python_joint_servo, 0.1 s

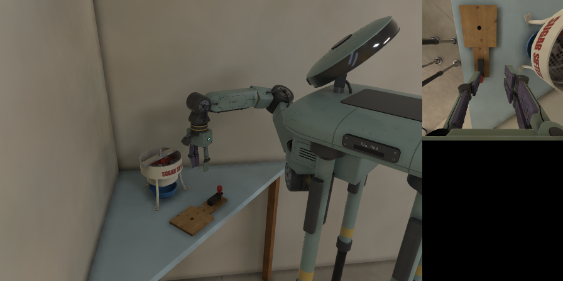R joints 44 113 -71 118 -61 95 -17, 583 143 185, 1 0 -100, 99 11 1, 44. Torso joints 572. Base. Camera -229 868 800, 65 -63 -43, -70 -72 -1
arm.servo_j([0.765, 1.975, -1.234, 2.058, -1.067, 1.655, -0.293])
arm.gripper.move(0.044)
torso.move(0.572)
base.move(0.000, 0.000, 0.000)

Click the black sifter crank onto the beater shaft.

arm.servo_j([0.819, 1.924, -1.279, 2.213, -1.116, 1.581, -0.228])
